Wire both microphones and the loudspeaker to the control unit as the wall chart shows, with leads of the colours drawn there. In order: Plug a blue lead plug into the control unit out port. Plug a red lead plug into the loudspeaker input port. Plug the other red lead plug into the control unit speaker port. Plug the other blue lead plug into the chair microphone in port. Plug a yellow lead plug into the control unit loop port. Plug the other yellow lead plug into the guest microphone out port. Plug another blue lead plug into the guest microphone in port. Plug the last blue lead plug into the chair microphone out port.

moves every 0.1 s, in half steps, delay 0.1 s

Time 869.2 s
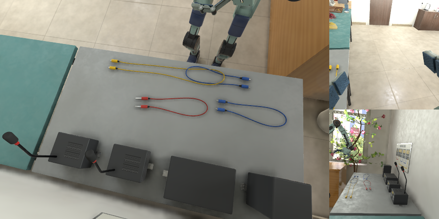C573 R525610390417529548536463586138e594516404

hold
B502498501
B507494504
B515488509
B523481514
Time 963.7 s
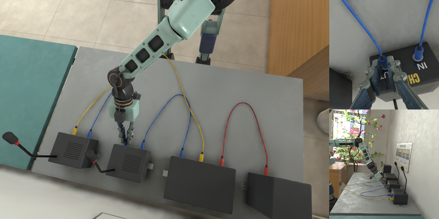C573 R450677271486578438598500478014e525569340

hold
R501498502500500500511
hold
hold
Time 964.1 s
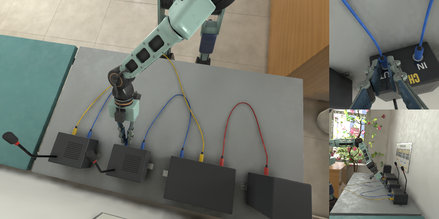C573 R450677271486577438598500478018e525569340

hold
hold
R502496504
R502488510
R504474520
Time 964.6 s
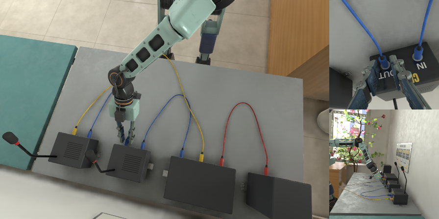C573 R450676271486577438598500478025e525569340

R506464530
R510454544e522458510
R511444552500500500540e526450515
R513438557500500500540e526442520
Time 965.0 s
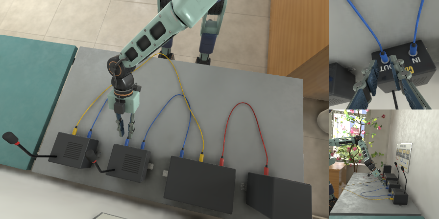C573 R452669278486577438598500478025e529561341

R512438560502500499540e524440522
R513440562502498499540
R513442562500498500535
R511446556
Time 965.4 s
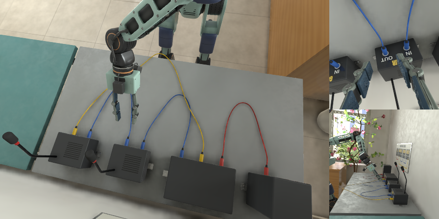C573 R455655291486577438598500478059e534548346

R511454547502500499500e513454525
R508468534e510470520
R504482520e505482511
R499492509
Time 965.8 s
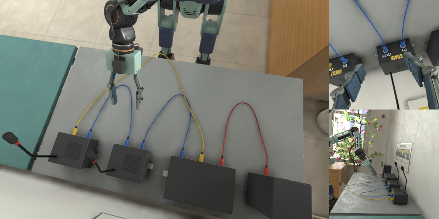C573 R457645301486577438598500478080e537538352

hold
hold
R500500500
hold
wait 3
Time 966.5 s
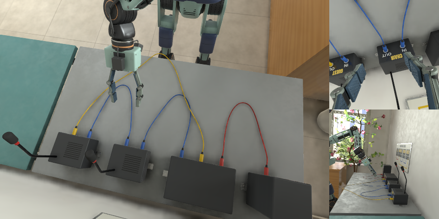C573 R457644303486577438598500478080e537537352

hold
hold
hold
hold
